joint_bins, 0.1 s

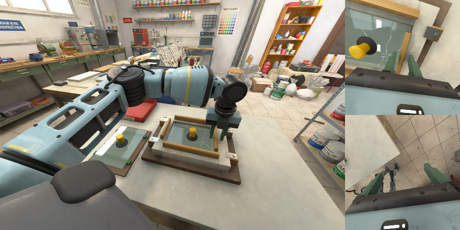R joints 4 123 37 112 121 -86 38, 429 -350 197, 0 0 -100, 0 -100 0, 110. L joints 130 20 -100 80 102 -86 78, 573 93 77, 0 -1 -100, 34 -94 1, 32. Torso joints 388. Base. Camera 193 50 427, 66 46 -59, 57 -82 0

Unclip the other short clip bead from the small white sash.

128 128 128 128 128 128 128 255 128 128 128 128 128 128 128 74 128 128 128 128
